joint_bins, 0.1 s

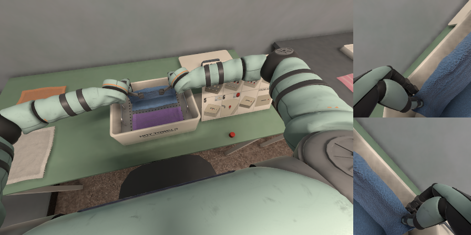R joints 73 45 -84 106 48 -83 117, 532 -96 916, 18 0 -98, 98 1 18, 1, tips 12 30 105, 18 43 106, 4 43 106. L joints 63 45 -72 107 47 -88 110, 529 109 915, 18 1 -98, -98 -1 -18, 1, tips 12 -29 105, 19 -43 106, 3 -41 106. Torso joints 293. Base. Camera 99 -15 1402, 45 -12 -89, -22 -97 2

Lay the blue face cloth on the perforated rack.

127 128 128 128 125 128 129 0 128 128 128 128 128 128 128 128 128 128 127 128 127 126 129 128 0 128 128 128 128 128 128 128 128 128 128 128 128 128
